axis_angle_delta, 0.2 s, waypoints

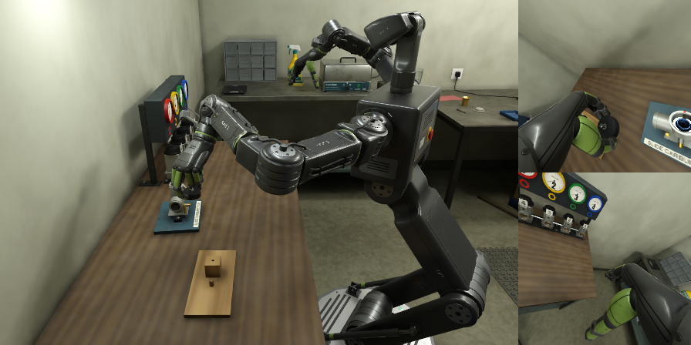R 437 -174 301, 0 0 -100, 100 0 0, 96, tips 15 -12 123, 21 106 124, 4 106 125, -13 107 122, -28 104 102. L 390 522 159, -1 0 -100, -1 -100 0, 40, tips 15 -16 124, 24 -70 125, 6 -72 125, -10 -42 56, -22 -42 51. Base. Camera -254 1115 631, 52 -73 -44, -82 -57 -1

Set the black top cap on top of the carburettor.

right position: 0.0 0.0 0.0; rotation: 0.96 -0.26 -0.10 0.1
left position: 3.1 -1.2 1.2; rotation: -0.02 0.01 1.00 7.9; gripper: 2.5; thumb: 0.1 -1.9 -0.4; index: -0.1 1.0 -0.2; middle: 0.0 0.8 -0.2; ring: 0.0 -0.1 -0.1; little: 0.1 0.1 0.1
base: 0.0 0.0 0.0
